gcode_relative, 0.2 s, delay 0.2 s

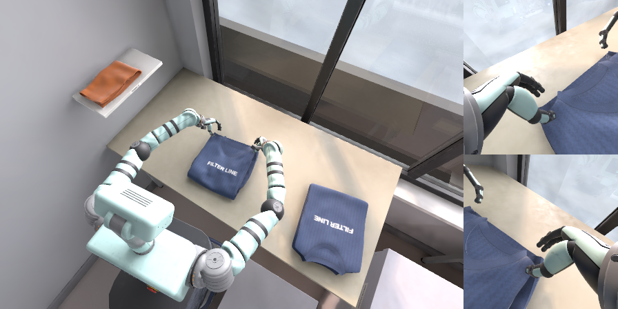R 699 -140 51, -16 43 -89, 98 16 -9, 42, tips 12 12 105, 18 67 106, 3 67 105. L 703 96 50, -17 -43 -89, -98 19 10, 43, tips 12 -12 104, 18 -67 105, 3 -67 105. Base. Camera 109 -308 1151, 40 21 -89, 41 -91 -3

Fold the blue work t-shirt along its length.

T1 G91 G1 X-2.1 Y-2.0 Z14.0 A0.0 B-2.6 C-0.1 S43.3
T2 G91 G1 X-2.8 Y1.6 Z14.7 A0.1 B-2.7 C0.1 S43.5
